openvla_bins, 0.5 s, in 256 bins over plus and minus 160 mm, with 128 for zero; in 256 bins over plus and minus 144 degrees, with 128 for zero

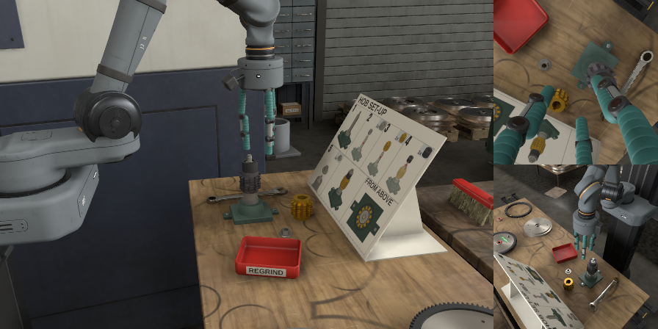R 35 -47 1048, 3 93 36, -99 -1 12, 57. Base. Camera 538, -2 -93 -36

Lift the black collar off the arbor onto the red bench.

107 143 163 128 138 132 113 128 128 128
